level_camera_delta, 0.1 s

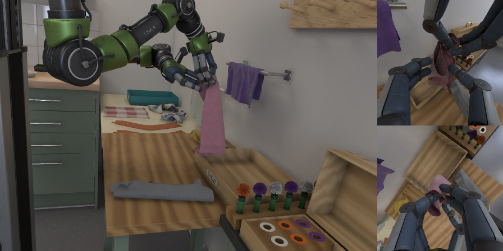R 81 119 933, 37 92 -13, -50 9 -86, 0, tips 0 -4 142, 12 7 145, -12 6 145. L 57 149 968, 82 35 -45, -48 0 -88, 31, tips 0 24 145, 12 -24 146, -12 -25 146. Camera 455, 3 28 96, 99 -10 0

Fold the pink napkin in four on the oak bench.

R500500500t500509495i500491496m500492497 L500500500500500500490t500492498i500506498m500505499
